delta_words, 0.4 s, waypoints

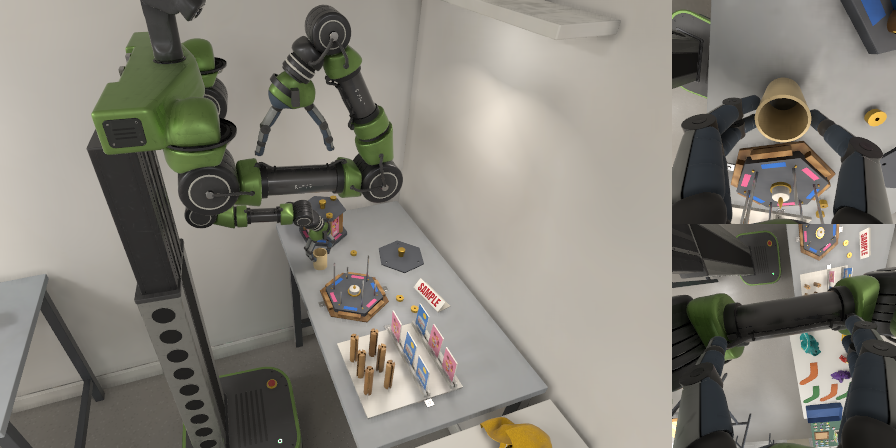R -83 408 816, 0 100 0, 97 0 24, 126, tips 0 -75 146, 12 74 147, -12 74 147. L -53 1107 1275, 0 100 0, 83 0 56, 50, tips 0 34 145, 12 -33 147, -12 -33 146. Base. Camera 2020, 0 60 80, 100 -1 0

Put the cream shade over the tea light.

R right 0 tipaway 0 L right 74 up 99 near 96 cw 4 close 15t500494499i500504500m500504499 B500500500
